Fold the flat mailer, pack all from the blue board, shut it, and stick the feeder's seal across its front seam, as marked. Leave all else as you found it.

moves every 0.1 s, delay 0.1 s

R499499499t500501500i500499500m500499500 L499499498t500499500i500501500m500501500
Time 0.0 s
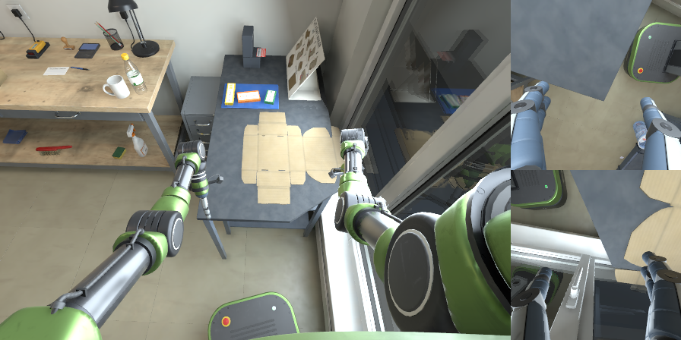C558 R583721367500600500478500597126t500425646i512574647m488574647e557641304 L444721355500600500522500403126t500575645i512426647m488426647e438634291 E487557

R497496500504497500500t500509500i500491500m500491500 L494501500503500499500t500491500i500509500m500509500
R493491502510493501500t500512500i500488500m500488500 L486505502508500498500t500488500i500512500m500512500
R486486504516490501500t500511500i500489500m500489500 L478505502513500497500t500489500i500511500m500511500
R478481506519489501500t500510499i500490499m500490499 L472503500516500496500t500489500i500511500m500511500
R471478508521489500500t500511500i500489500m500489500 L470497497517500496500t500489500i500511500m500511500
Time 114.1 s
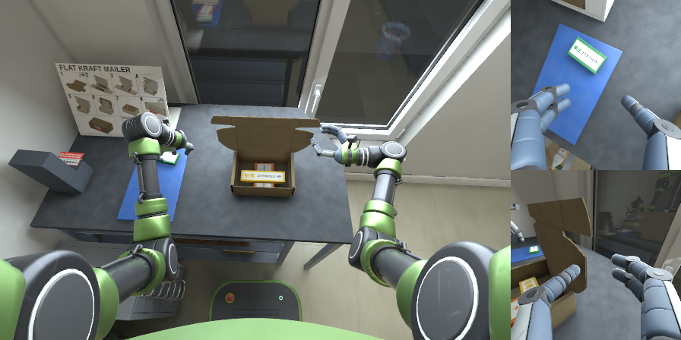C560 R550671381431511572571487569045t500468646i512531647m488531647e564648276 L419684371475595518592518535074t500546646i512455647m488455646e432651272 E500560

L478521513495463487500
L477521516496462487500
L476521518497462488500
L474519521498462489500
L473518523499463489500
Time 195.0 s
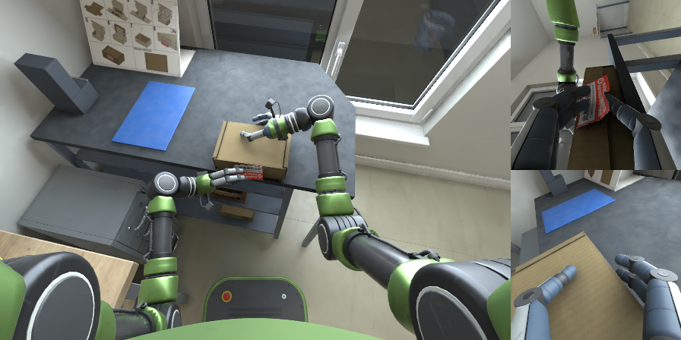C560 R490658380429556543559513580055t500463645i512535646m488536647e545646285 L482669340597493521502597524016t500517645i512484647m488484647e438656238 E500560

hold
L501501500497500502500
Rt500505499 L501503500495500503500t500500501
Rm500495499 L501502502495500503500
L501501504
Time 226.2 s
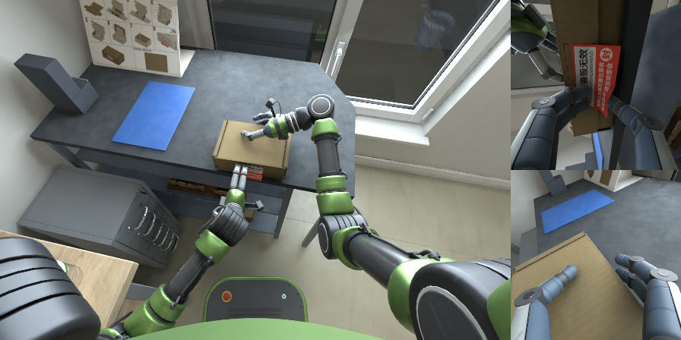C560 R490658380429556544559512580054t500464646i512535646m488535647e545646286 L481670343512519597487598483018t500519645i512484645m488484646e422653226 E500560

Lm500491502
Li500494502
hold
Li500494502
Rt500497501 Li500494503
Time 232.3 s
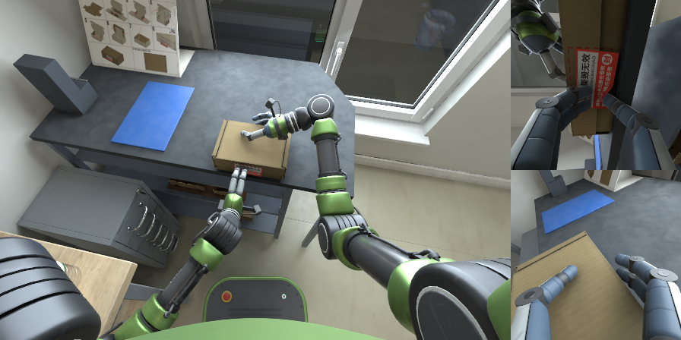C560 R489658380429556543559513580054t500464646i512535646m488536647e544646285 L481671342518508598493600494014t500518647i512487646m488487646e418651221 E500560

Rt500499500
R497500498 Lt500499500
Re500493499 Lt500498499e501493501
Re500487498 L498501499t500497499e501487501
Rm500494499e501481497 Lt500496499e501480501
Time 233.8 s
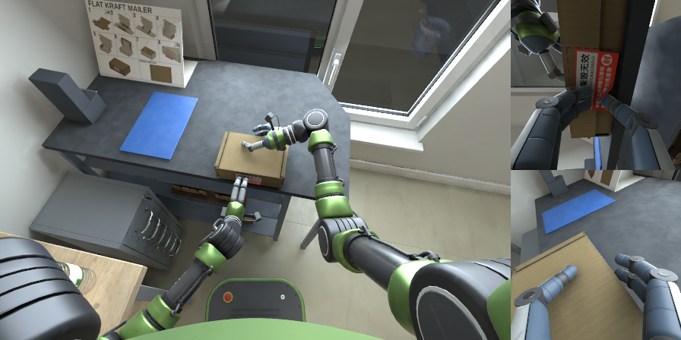C560 R490672380429556543559513580054t500464646i512535646m488534646e545646284 L482686342518507598493600494011t500515646i512487646m488487647e420652222 E500560

Rm500499500
Lm500498500
Rm500499500
Lt500498499i500500501m500500501
R500500499m500499500 L500501499502499499500t500495498i500503499m500503499
R500501499m500499500 L500503499505496499500t500488495i500508497m500509497
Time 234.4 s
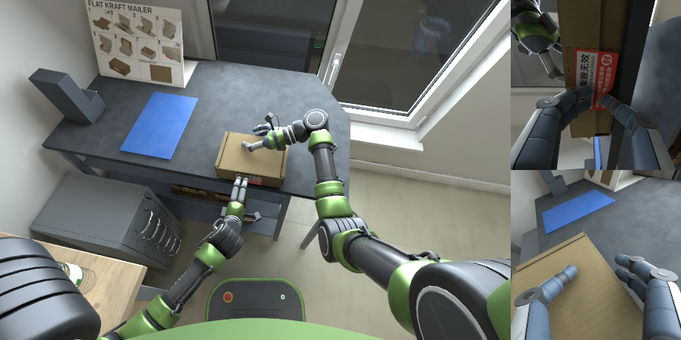C560 R490672380429556543559513580054t500464646i512535646m488535646e545646284 L482686342518507598493600494010t500514646i512487647m488487647e420651222 E500560

R500502499m500499500 L500505499506496499500t500480490i500515493m500516493
R500502499m500499500 L501505499506497499500t500475485i500521489m500521489
R500503499m500500499 L501503499504499500500i500518491m500518491
Rm500501500 Lt500479487
L500501498t500480488
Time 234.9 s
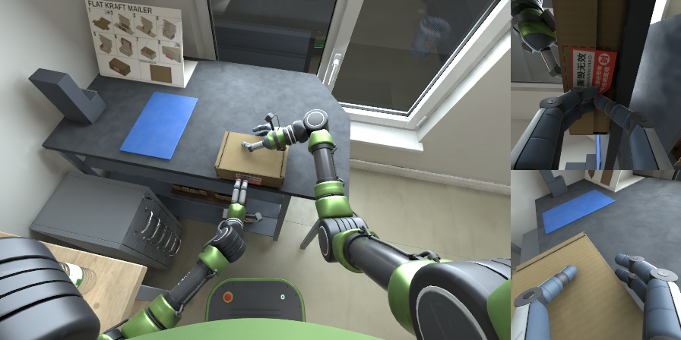C560 R490673380429555543558513580054t500463645i512535646m488535646e546646284 L482687342514501599494600500000t500505642i512494644m488493644e420652223 E500560

hold
L500500498500500499500
L501498498500500498500
L501496499499500496500i500517491m500517491
L501495499499500496500
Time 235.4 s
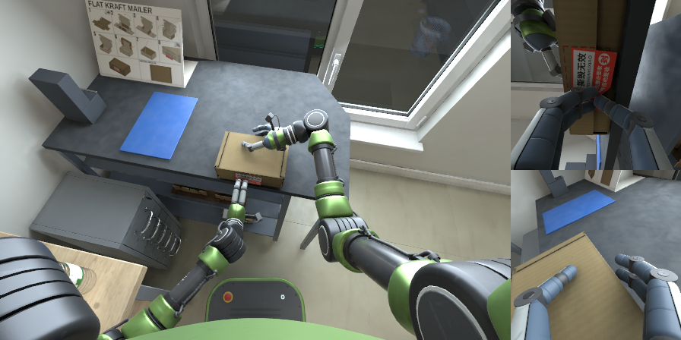C560 R490673380428555543558514580055t500463645i512535646m488536646e546646284 L482687342514500599495600501000t500505642i512494644m488494644e419652223 E500560

L501495499499500496500
L502495499500500496500
hold
L501496499
hold
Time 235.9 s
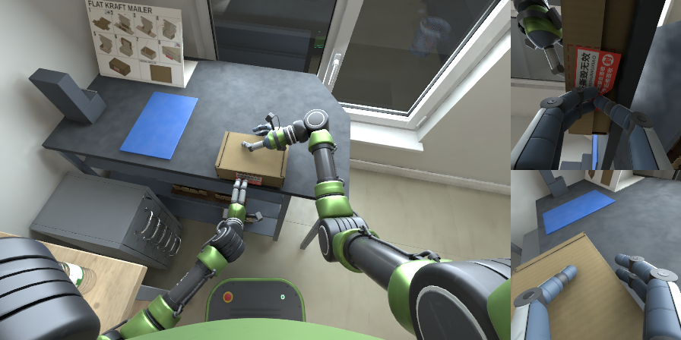C560 R490673380428555543558514580055t500463645i512535646m488536646e546646284 L482686342514501599500600499000t500505642i512494644m488493644e419652223 E500560

hold
hold
R500504498 L500499499499500500500t500482490i500514493m500516492
R500505498 L500500499498500500500t500486493i500512495m500513494
L499501500497500499500t500489494i500509496m500511495
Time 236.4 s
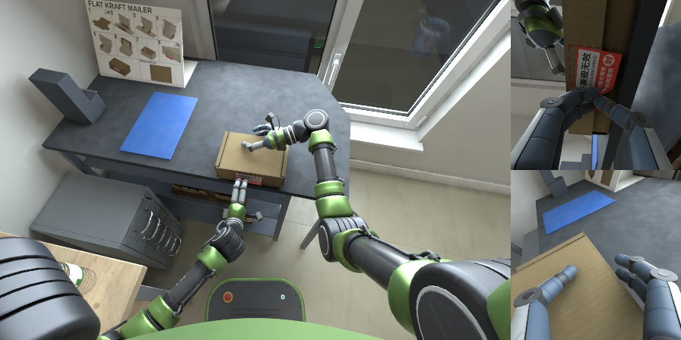C560 R490673380428555543558514580055t500463645i512535646m488536646e546646284 L482686342514501599500600499000t500505642i512494644m488493644e419652222 E500560

L498503500t500491496i500508497m500510496
Rt500500501 L498503501498500498500t500493497i500506497m500508497
L498502501496500498500t500494498i500505498m500507497
L498500504489500499500t500495498i500504498m500506497
L499499506482500501500t500497499i500503499m500505498
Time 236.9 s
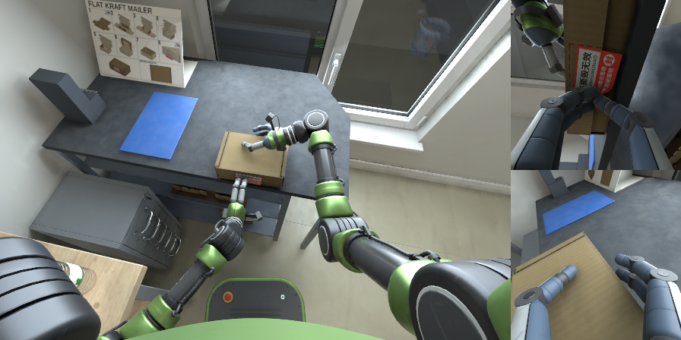C560 R490673381428555543559514580055t500463646i512535646m488536646e545646285 L482686343515505599502600495000t500505642i512494645m488493645e419652223 E500560

L499499506483500502500t500498500
L500500504488501501500t500499500i500502499m500504499
Rt500499500m500499500 L500502502496501500500i500501500m500501500
L500503502501500500500t500501500i500499500m500499500
Rm500498500 L500504501501500500500t500502500i500498500m500498500
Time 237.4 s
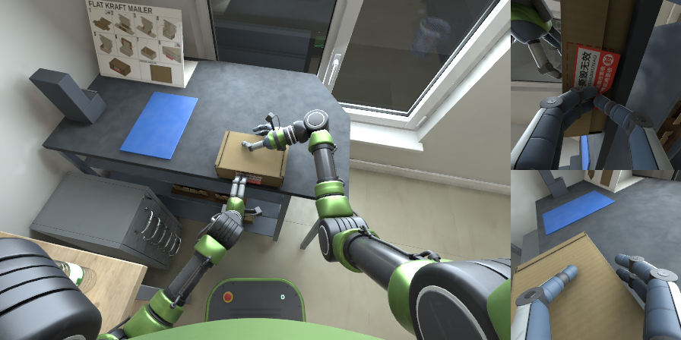C560 R490673381428555543559514580054t500464646i512535646m488537647e546646285 L482686344515520597501598480000t500505642i512493645m488491646e423652224 E500560

L500504501499500500500t500501500i500501500m500501499
L500504501495500501500t500502500i500499500m500499499
Rt500498500 L500503500492500501500t500506501i500496500m500496500
Rm500498500 L500502499489500502500t500513503i500489501m500491501
L500501498488500502500t500517504i500487502m500491501
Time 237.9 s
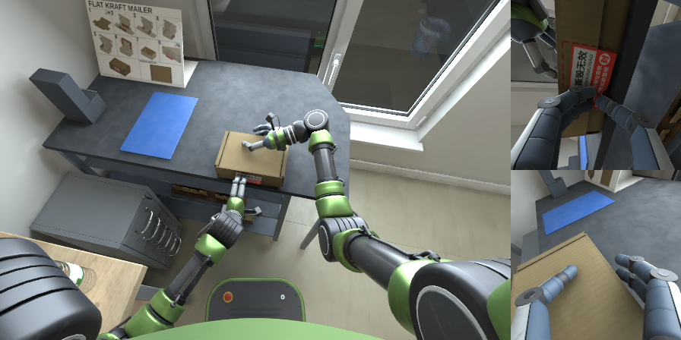C560 R490673381428555543559514580054t500464646i512535646m488536647e546646285 L482688343515523596500597476001t500508642i512491644m488489645e423652224 E500560

Rm500498500 L500501498491500501500t500516504i500486503m500492502
Rt500499500 Lt500514503i500485504m500491503
L500502498497500500500t500513502i500483504m500489503
Lt500513502i500482505m500488504
Lt500501500i500484504m500490503
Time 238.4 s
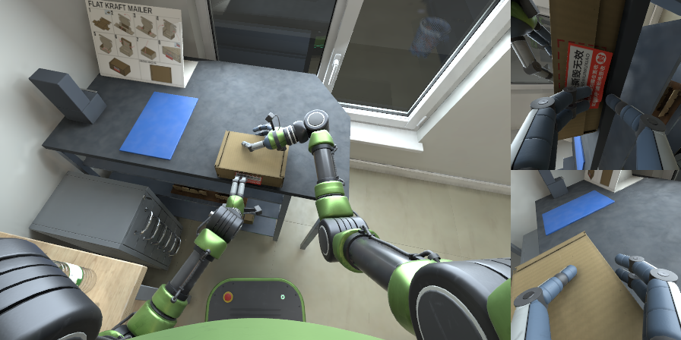C560 R490673381428555543559514580054t500464645i512535646m488535647e546646284 L481688343515532593499595467026t500526646i512483644m488483645e425653225 E500560

Lt500494499i500486504m500492503
Lt500492499m500492502
Li500488504m500493502
hold
Lm500494502
hold
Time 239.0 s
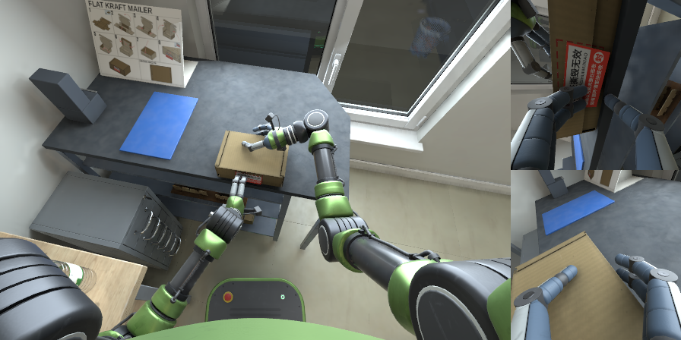C560 R490673381429555543559514580054t500464645i512535646m488536647e546646285 L481688342515533593499594467024t500521645i512480646m488479647e424653225 E500560

Rt500498500m500497499 L500498502502500500500i500489503m500496501
Rt500497501 L498496499507499499500
L495494497513499498500t500499500i500496501m500499500
Rm500496500 L491493498519499496500t500495499i500503500m500505499
L489493500523499495500t500491497i500508498m500510497
L489495502525498494500t500501500i500504499m500503499
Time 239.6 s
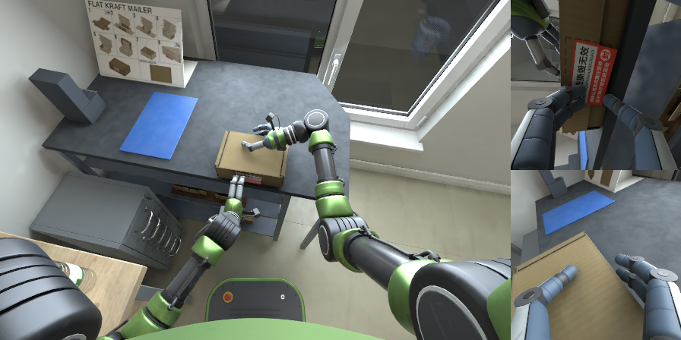C560 R490673381428555543559514580055t500463646i512535646m488536647e545646284 L480686342515520597501598480022t500518645i512479647m488480647e422652222 E500560

L492498503525498494500t500503501
Rm500497499 L497500507522499495500m500498501
L501501509517500496500
hold
L501500504504500499500
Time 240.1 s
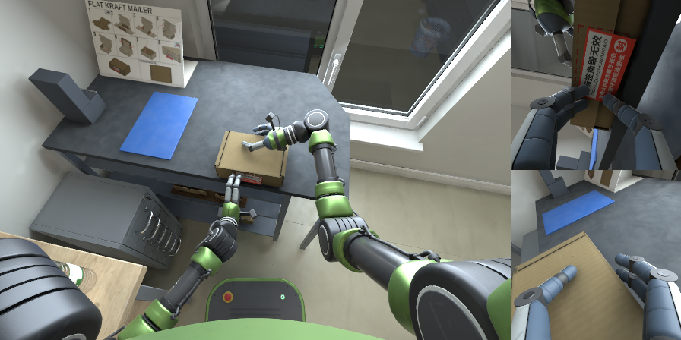C560 R490673381428555543559514580055t500463646i512535646m488536647e546646284 L477685344513490599508599509019t500518645i512482646m488482647e420651220 E500560

Rt500498500 L501497504496500500500t500502501
L501496504491501501500
L501496503491501501500t500503501
L501498501495501500500
L500499497499500498500
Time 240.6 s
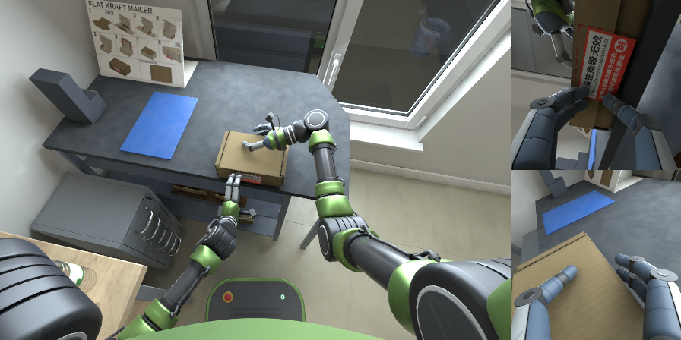C560 R490673381428555543559514580055t500464645i512535646m488536647e546646285 L477685345514496599508600503020t500519645i512483645m488482647e421651220 E500560

L502500493501500496500i500498502
L508500492501499494500t500499500
Rm500496500 L512501494501499494500t500499500
L512501501505499495500
L508502507508499497500i500501499
